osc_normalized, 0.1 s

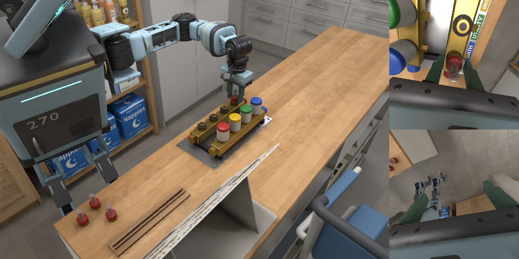R 307 -394 345, 0 0 -100, 0 -100 0, 110. L 292 589 93, 0 0 -100, -98 -18 0, 40. Base. Camera 989 -93 763, -62 43 -65, 59 80 -3

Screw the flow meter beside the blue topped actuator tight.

[0.000, 0.000, 0.000, 0.000, 0.000, 0.000, -1.00, 0.000, 0.000, 0.000, 0.000, 0.002, 0.325, 0.28, 0.000, 0.000, 0.000]
